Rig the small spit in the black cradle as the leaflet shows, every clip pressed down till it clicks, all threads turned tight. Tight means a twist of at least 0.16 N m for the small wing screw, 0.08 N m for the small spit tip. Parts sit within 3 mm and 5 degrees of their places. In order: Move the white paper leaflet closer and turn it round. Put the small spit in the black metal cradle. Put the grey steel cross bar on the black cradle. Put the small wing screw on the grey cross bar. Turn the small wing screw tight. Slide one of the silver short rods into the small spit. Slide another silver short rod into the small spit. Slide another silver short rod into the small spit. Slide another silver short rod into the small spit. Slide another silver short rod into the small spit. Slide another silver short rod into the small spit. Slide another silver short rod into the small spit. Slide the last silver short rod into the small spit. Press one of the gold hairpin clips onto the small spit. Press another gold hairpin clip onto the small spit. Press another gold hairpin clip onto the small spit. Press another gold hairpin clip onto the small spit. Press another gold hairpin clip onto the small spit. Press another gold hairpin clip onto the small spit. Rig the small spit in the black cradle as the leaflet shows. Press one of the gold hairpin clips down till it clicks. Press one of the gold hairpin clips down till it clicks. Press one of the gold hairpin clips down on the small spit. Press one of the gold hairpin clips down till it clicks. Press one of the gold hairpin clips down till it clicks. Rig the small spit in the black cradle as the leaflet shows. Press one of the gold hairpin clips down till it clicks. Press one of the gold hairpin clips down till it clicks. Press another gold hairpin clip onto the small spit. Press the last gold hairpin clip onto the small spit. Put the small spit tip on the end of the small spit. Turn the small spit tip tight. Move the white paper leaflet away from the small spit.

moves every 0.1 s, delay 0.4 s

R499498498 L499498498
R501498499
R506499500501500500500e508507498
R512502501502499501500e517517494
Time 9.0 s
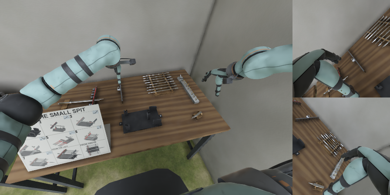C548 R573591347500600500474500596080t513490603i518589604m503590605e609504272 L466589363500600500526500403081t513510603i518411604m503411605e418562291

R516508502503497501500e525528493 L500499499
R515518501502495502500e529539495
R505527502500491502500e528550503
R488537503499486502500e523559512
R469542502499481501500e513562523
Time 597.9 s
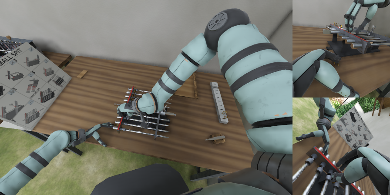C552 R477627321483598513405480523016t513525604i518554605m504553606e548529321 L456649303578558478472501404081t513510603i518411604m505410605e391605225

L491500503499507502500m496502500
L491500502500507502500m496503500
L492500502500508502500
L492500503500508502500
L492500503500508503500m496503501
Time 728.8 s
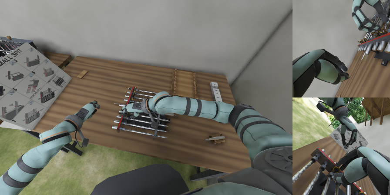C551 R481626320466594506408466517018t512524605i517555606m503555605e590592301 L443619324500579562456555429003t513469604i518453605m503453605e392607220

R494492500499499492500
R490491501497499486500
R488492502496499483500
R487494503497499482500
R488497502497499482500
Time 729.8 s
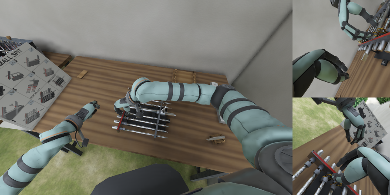C552 R475623321502600500402502519018t512524605i517555606m503555605e572581314 L443619324500579562456555429003t513469604i518453605m503453605e392607220

hold
hold
R501499500
R501500501
R501501501
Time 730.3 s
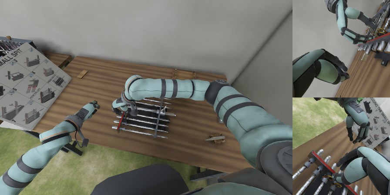C551 R474623321509600499402509519018t512524605i517555606m503555605e566578317 L443619324500579562456555429003t513469604i518453605m503453605e392607220

R502502500
R501501499
R500501499
hold
R500500499
R500501498
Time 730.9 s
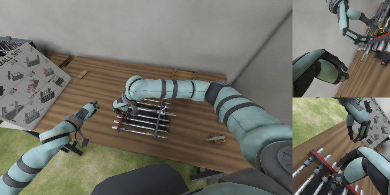C551 R474624322509600499402509519018t512524605i517555606m503555605e567579316 L443619324500579562456555429003t513469604i518453605m503453605e392607220

R500502498
hold
Rt501499500
hold
hold
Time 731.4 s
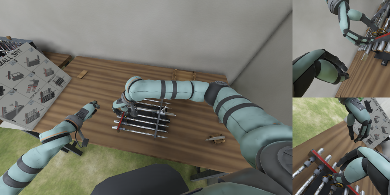C551 R474625322509600499402509519017t512525604i517555606m503555605e566579316 L443619324500579562456555429003t513469604i518453605m503453605e392607220

R501499500
R501496499
R501493499
R501491499
R501492499
R501494499
hold
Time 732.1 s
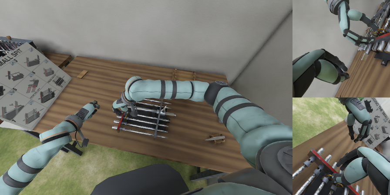C551 R474625322509600499402509519018t513524604i517555606m503555605e566579316 L443619324500579562456555429003t513469604i518453605m503453605e392607220

hold
hold
hold
hold
R501498500
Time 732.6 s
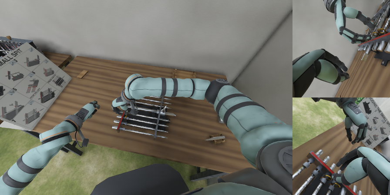C551 R474622322509600499402509519018t513524604i517555606m503555605e566577317 L443619324500579562456555429003t513469604i518453605m503453605e392607220

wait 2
R501499499
hold
Rt500502500i500497499m500498500 Lt500503500i500497500m500497500
R503499498500499501500t500503500i500496499m501499500 L502498498500502501500t500507500i500493500m500493500
R505499498500497502500t501512497i500491497m501496499 L503498496499506502500t500507500
R508499497501496504500t500501500i500499500m500499500 L506498494497511503500
R509500496501495506500t500508498i500495499m500496499 L508499492495514505500
R508502496500496505500t499496502i500504502m500500501 L508499491495516506500
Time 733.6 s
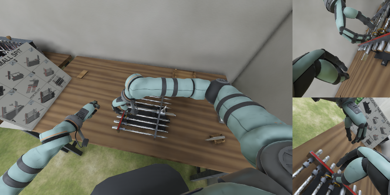C551 R474622322508600499402508518017t513524604i517553605m503554605e567577317 L443619324500579562455555430006t513470604i518452605m503451605e392607220

R506503497500497503500t499497501i500503501 L508498490495517506500
R503503499 L508498490494517505500
R501503499m500501500 L508498491494518505500
R501503499t500499500 L508498491494518506500
R501501499 L509498490494517506500
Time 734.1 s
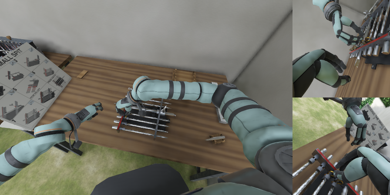C551 R477623321501600500401501511007t513530604i517549605m504551605e573580314 L447619320507583555435546439017t513476604i518446605m503446605e381594226

L510498490494518506500
L510498490494518506500
L508498491494516506500e510446535
L508498492495516506500e510471524
L509497491495517506500e506497512
